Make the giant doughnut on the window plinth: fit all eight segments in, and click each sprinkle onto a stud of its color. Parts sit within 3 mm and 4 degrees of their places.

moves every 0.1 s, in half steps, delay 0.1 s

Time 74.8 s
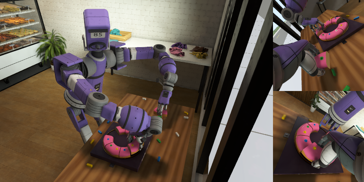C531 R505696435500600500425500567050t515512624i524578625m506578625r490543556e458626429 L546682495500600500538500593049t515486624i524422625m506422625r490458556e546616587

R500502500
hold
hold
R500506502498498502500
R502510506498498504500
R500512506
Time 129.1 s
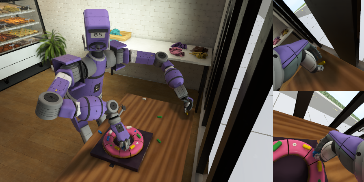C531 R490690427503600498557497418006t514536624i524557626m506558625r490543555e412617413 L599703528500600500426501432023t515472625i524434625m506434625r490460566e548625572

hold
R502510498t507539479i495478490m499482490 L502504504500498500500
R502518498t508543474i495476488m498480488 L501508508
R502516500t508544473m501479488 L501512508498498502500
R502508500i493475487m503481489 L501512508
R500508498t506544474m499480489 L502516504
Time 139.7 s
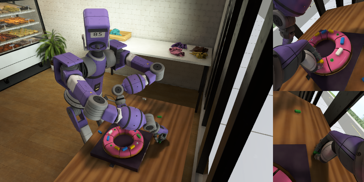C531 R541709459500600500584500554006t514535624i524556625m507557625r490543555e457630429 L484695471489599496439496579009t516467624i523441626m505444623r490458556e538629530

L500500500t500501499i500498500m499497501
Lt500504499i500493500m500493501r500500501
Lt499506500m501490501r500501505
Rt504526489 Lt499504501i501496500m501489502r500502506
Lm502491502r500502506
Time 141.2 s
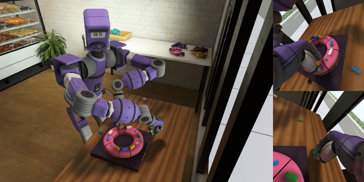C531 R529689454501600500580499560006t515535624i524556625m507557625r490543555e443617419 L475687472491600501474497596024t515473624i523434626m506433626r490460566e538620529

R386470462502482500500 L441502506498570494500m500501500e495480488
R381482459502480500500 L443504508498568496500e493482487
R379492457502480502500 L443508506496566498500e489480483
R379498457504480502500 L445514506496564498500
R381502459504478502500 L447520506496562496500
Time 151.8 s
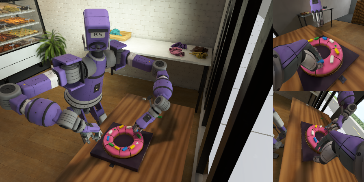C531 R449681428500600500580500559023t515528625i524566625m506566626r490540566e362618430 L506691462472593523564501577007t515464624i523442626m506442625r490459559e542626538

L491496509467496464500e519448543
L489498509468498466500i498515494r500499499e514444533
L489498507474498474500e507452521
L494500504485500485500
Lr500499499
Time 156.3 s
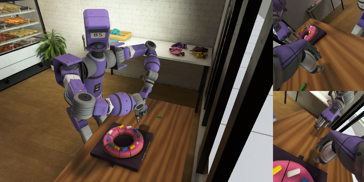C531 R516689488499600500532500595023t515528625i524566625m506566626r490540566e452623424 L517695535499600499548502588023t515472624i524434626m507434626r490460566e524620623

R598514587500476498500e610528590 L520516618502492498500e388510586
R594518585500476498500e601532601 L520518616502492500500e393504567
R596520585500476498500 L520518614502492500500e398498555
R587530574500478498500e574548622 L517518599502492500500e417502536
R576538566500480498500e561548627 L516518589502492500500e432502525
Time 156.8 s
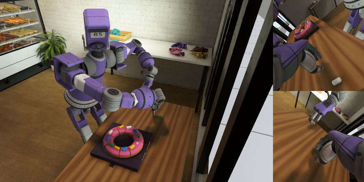C531 R541694510499600501511500599023t515528625i524566625m506566626r490540566e477632452 L521699564499600499541501591023t515472624i524434626m507434626r490460566e497622640

R551544544498486498500 L513516569e453504515
R532538526498492498500 L510514551502496498500
R515532511 L506512532
R506520504 L503510516
R502510498 L502506506
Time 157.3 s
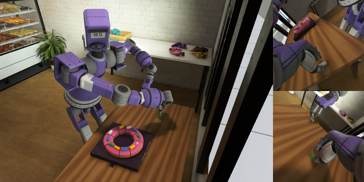C531 R548702518500600500503500600023t515528625i524566625m506566626r490540566e483638470 L524702576500600500538500592023t515472624i524434626m507434626r490460566e489622643

hold
hold
hold
R502510500 L498504496
R502520500500498500500 L499508492
R502524502 L499512492
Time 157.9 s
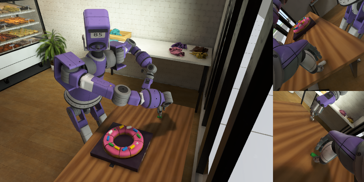C531 R548705518500600500503500600023t515528625i524566625m506566626r490540566e483640472 L523704576500600500538500592023t515472624i524434626m507434626r490460566e490622642

R502522500 L498512494500502500500
R500518500 L498516496
R500514500t500503500i500498500m500496500 L498518498
R502508500t500505500i500495500m500494500 L500516498
R500506500t500505500m500494500 L500512500t500498500i500503500m500504500
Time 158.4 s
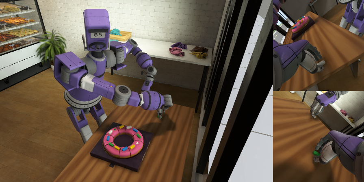C531 R549709518500600500503500600017t515530625i524564625m506563626r490540566e484642475 L523708575500600500539500592023t515472624i524434626m507434626r490460566e493622642

Rt500505500i500495500m500494500 L500508500t500495500i500506500m500506500
Rt500505500i500495500m500494500 L500506500i500506500m500506500
Rt500503500i500495500m500497499 Lt500496500i500506499m500506499
Rt500506498i500498499m500497498 Lt500496500i500506499m500506499
Rt501517494i499494497m500492496r500500498 Lt500501500i500505500m500506500
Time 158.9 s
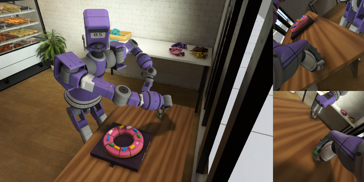C531 R549709518500600500503500600009t515533625i524558626m506558626r490540566e483642475 L523709575500600500539500592010t515468625i524442625m507442625r490460566e494623641

Rt503526489i498489495m499488494r500500497 Lt501495498i500501499m499502499
Rt503528488i497487495m499486493r500500497 Lt502483494i499505497m499505496r500500498
Ri497487495m499485492r500500497 Lt503472490i498509496m499509494r500500497
R500498500r500500497 Lt503473489i497512495m499512494r500500497
R498492498m500486493r500500497 Li497513495m499513494r500500497
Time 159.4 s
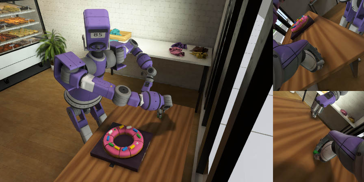C531 R549709518500600500503500600006t516536624i523558625m505557625r490540561e483642475 L523709575500600500539500592007t515465624i524442625m506443625r490460563e494623641

R490484493500498500500i498486495r500500497 Lr500500497
R473474482 Li498514494r500500497
R452466467500496500500r500501498 Lt502476490r500499497
R427460451502494500500e456478383 L500500498
R410458439502494502500e441472377 Li497513495m499514493r500499498
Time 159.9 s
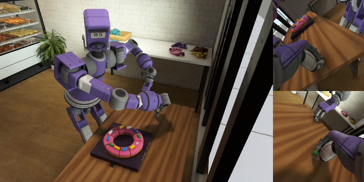C531 R540702511501600500500500600006t515536624i524558625m507557625r490541558e478639456 L523709575500600500539500592007t515465624i524443625m506443625r490459558e494623641

R401462433502494502500r500501498e430474385
R397464430502492502500e423478396 Lr500499498
R393464428502492502500e415478404
R395466430504492504500e412480417
R395466428502492504500e407478425
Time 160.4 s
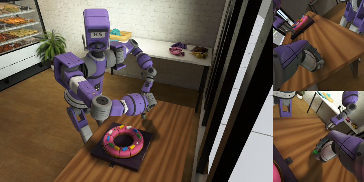C531 R513693493500600501494499600006t515536624i524558625m507557625r490542556e457633430 L523709574500600500539500592007t515465624i523442625m504443625r490458556e494622641

R397466428502492504500e402478435
R397470428502492502500e398480445
R397472426502492502500e391480452
R399480431502492504500e394486464
R406488435502492504500e400488475
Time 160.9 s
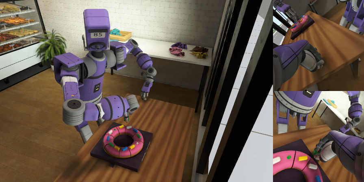C531 R486685475499600502487497599006t515536624i524558625m507557625r490542556e429627415 L523709574500600500539500592007t515465624i523442625m504443625r490458556e494623641

R425502449e419494486 Lt501476490i498514494m501513493r500499500
R445516462500496502500e440500492
R470520478
R489518491500498502500
R498516498
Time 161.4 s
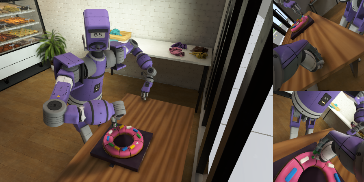C531 R473688466498600503484497599006t515536624i524558625m507557625r490542556e416627413 L523709575500600500539500592007t514465624i524443625m506443625r490457556e494623641

R500516500
R500510500
hold
hold
hold
R502506498t506538479i496481491m498480489r500501500
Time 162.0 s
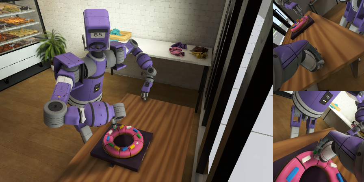C531 R473690466497600503484497599006t515536624i524558625m507557625r490542556e416628413 L523709575500600500539500592007t514465624i524443625m506443625r490457556e494623641

R504512496t507542475i495479490m498478487
R504514498t507544474i493478489m498476486
R502512500i492479490
R500508502
R498504502i495477489m499477487
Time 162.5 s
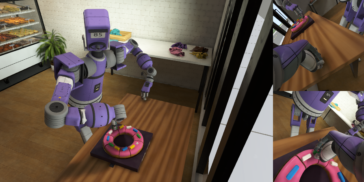C531 R474693466497600503484497599005t516536624i523558625m506556625r490543556e417630414 L523709575500600500539500592007t514465624i524443625m506443625r490457556e494623641

R500504502
R502506500i497475488m499480489
R502508498
R500510496
R498516496t503543474m498480488
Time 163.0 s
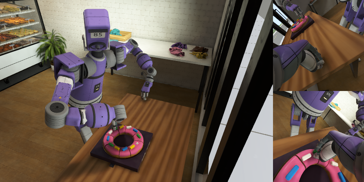C531 R474693466497600503484497599005t519536624i524558625m507555625r490543556e417630414 L523709575500600500539500592007t514465624i524443625m506443625r490457556e494623641

R500524494
R501530492
R501530492t501534483i496481492m499484491
R500522494t500512496i499493498m500494498
R498512498t500499500i500499500m502500500
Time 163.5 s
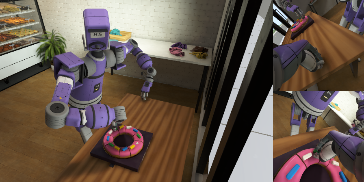C531 R474694466497600503484497599005t518537624i524560626m502555625r490543556e417631414 L523709575500600500539500592007t514465624i524443625m506443625r490457556e494622641

R498506500t500498500i500500499m503501500
R498502500t500498500i500501499m501501500
R498502500t500498500i500502499m501502500
Rt499494500i500505500m501507500r500499502
Rt498492500i500506500m500510500r500499505
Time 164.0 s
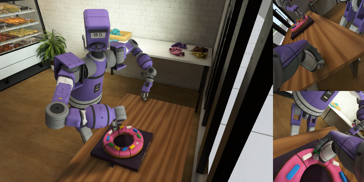C531 R474694466497600503484497599011t519534624i524562625m506559625r490543556e417631414 L523709575500600500539500592007t514465624i524443625m506443625r490457556e494623641

Rt497491501i500503500r500497506
R500500500t496492501m500503500r500498506
R500498500t496494501m500499500r500499505 L502492496500498500500
R500496500t498499500 L505484486
R500490500t500503500r500500502 L511476465498492500500
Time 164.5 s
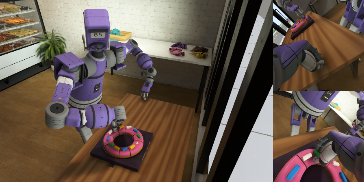C531 R474694466497600503484497599027t514524624i524567625m506566625r490540565e417631414 L523708574500600500538500592007t514465624i524443625m506443625r490457556e494622641

R500484498e498486498 L519472437498486500500
R500480494500504500500 L527472408500480502500
R499478488500508500500 L532474386500476502500
R498478476500518500500 L529476370500472500500
R494480466500526500500 L524478367498472500500
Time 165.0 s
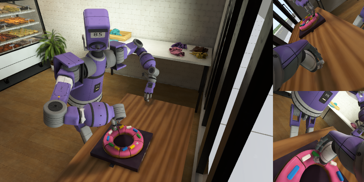C531 R474689464498600503488497599023t515527624i524566625m506566625r490540566e413627413 L530701553499600500524500597007t514465624i524443625m506443625r490457556e512621633

R491482457500532500500 L516478365498472500500
R489484455500534498500 L514480365498472500500
R485484453498536498500 L508480360498472500500e598488391
R481488453498536500500 L502482364498472500500
R479488452498536500500 L496482365498472498500
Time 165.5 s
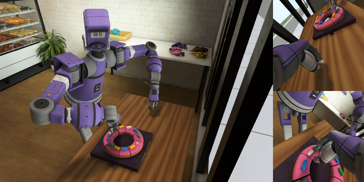C531 R471685453499600502518498598023t515527624i524566625m506566625r490540566e398624414 L533696517499600499499500600007t514465624i524443625m506443625r490457556e537619607

R475490452500536500500 L490482365498472500500
R473490454500536500500 L484482364496472500500
R469490456498536500500 L478482364498472498500e534516360
R465490457498536500500 L470482365498470498500e521514353
R463492459498536500500 L463480367498470498500e505514348
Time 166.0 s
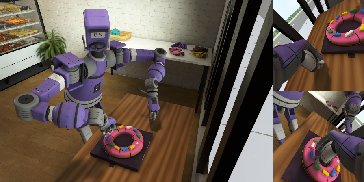C531 R464682441500600501549499587023t515527624i524566625m506566625r490540566e381621418 L529691482499600498475501597007t514465624i524443625m506443625r490457556e548622571

R463494463500532500500 L455482372498470500500t503476490m499514492e490514353
R462494467500530500500 L449482378498472500500e474512354
R464496471498528500500 L442484386498472500500e462510361
R468498476498524500500 L443486400498474498500e455510378
R471500480500520502500 L450496418498478498500e453512398
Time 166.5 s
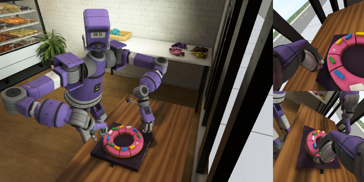C531 R455681432500600500571500570023t515527624i524566625m506566625r490540566e368618426 L516686451499600497451502587007t515465624i524443625m505443625r490457556e541625535

R473500482500518502500 L458508439498484500500e457514423
R481500489500514500500 L476514466498490500500e473514458
R484504493500510500500 L489516485
R490504495500506500500 L498516496
R496504498 L500516500500500500500
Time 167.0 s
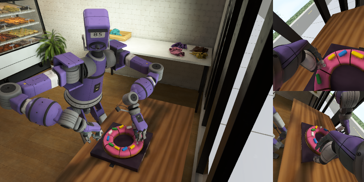C531 R449681428500600500580500560023t515527624i524566625m506566625r490540566e362617429 L508689439500600496442503582007t515465624i524443625m505443625r490457556e535628524

hold
L500504500
hold
hold
L498504500t504464482i496519491m499519489
L496508498t505460478i496522490m499522487
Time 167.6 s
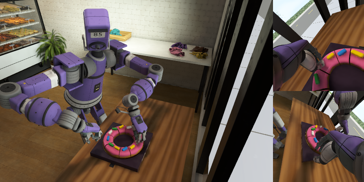C531 R449681428500600500580500560023t515527624i524566625m506566625r490540566e362617430 L508690439500600496442503582007t515465624i523443625m505444625r490457556e535629524

L496510498t505459477i498523489
L500510498i500522490
L500508500t506458476
L500506500
L500508500
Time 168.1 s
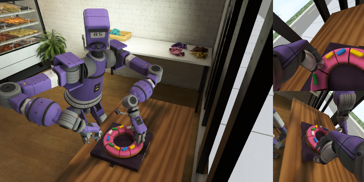C531 R449681428500600500580500560023t515527624i524566625m506566625r490540566e362617430 L508692439500600496442503582006t514465624i523444625m507444624r490457556e534630524

L502508502
L502510502
L500514502
L498522504
L498530506
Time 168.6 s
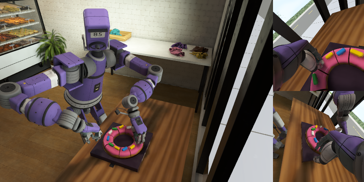C531 R449681428500600500580500560023t515527624i524566625m506566625r490540566e362617430 L508693439500600496442504582006t514465624i523444625m507444624r490457556e534631524

L497536508
L499536508t505466484i497516493m498516492
L500524506t501488496i499506498m499506498
L500512504t500501500i501500500m499500500
L502506500t500502500i501499500m498500500e500494496
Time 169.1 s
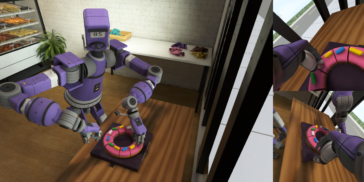C531 R449681428500600500580500560023t515527624i524566625m506566625r490540566e362617429 L507694439500600495442504582007t514465624i522443625m508443625r490457556e534632524

L502500500t500502500i500499499m500499499
Lt500502500i500498499m500498499
L500500500t500505500i500494500m500494500r500501501
Lt500506501i500493501m499493501r500501505
Lt501504501r500503507
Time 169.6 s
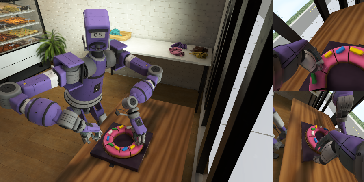C531 R449681428500600500580500560023t515527624i524566625m506566625r490540566e362617430 L508694439500600496442503582018t514471624i523438625m507438625r490457557e534631524

L500498500t501501500i501498500r500502507
L500492500r500501505
L500484502t500499500
L499474514500508500500
L496466532500520500500
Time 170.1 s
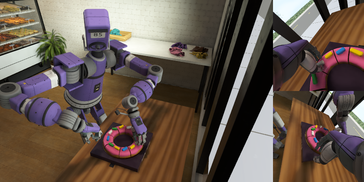C531 R449681428500600500580500560023t515527624i524566625m506566625r490540566e362617430 L507692439500600496443503582023t515473624i524435625m506434625r490460565e535629525

R500500500 L494462560502534500500
L490464582502546500500e544462581
L489468593502554500500e545458597
L487472601502560500500
L487476603504560500500
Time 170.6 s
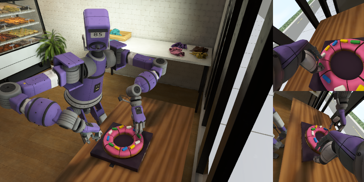C531 R449681428500600500580500560023t515527624i524566625m506566625r490540566e362617430 L505683458500600497476503597023t515472624i524435625m506434625r490460566e545621546

L487476601504560500500
L487478601504560500500
L489478601502560500500e503454598
L489480597502558500500
L489482591502554500500
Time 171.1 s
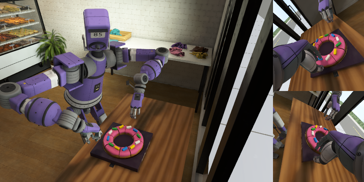C531 R449681428500600500580500560023t515527624i524566625m506566625r490540566e362617430 L502677484500600499529501596023t515472624i524435625m506434625r490460566e548610572

L489490575502544500500
L492496558502536500500
L495500538502524500500
L498504522502514500500
L499504510
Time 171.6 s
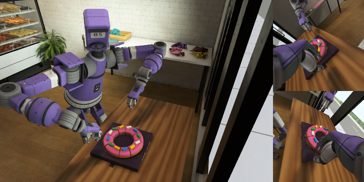C531 R449681428500600500580500560023t515527624i524566625m506566625r490540566e362617430 L500675500500600499558501582023t515472624i524435625m506434625r490460566e546609584

hold
hold
hold
hold
hold
